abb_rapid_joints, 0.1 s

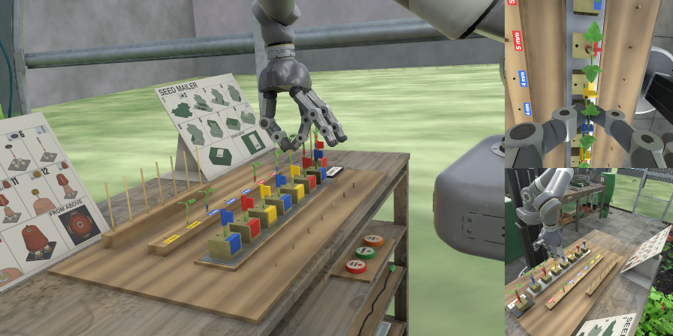R joints -25 51 -66 95 21 89 90, 575 -164 155, -10 7 -99, -98 -19 9, 0, tips 0 -14 176, 30 105 171, 0 9 178, -30 106 171. Torso joints 813. Camera -17 679 381, 62 -74 -26, -78 -62 -8
MoveAbsJ [-25.5,50.8,-66.3,95.4,21.1,89.1,90.5], vmax, fine, tool0;
g_MoveTo 0.0;
Set_thumb [0.0,-13.7,175.8];
Set_index [30.3,105.3,171.0];
Set_middle [0.0,8.5,178.1];
Set_ring [-30.3,105.7,171.0];
Set_torso [813.1];

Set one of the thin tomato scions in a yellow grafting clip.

MoveAbsJ [-25.7,50.3,-66.1,96.1,21.4,87.8,89.1], vmax, fine, tool0;
Set_thumb [0.0,-10.0,173.9];
Set_index [30.3,105.1,171.1];
Set_middle [0.0,2.1,175.8];
Set_ring [-30.3,106.2,170.7];
